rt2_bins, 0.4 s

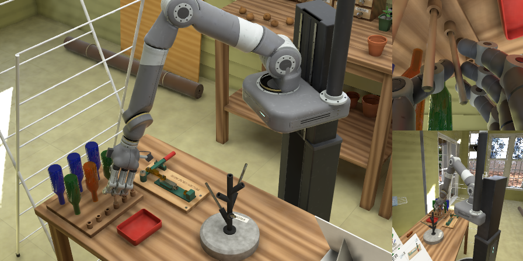R 666 -47 115, 41 6 -91, 5 99 9, 7, tips 0 -16 176, 30 9 178, 0 14 178, -30 8 178. Base. Camera 925 1433 1388, -30 -76 -58, -92 38 -3

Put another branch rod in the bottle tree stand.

0 128 128 128 128 128 128 255 128 133 125 128 125 127 128 124 126 128 125 127 128 128 128
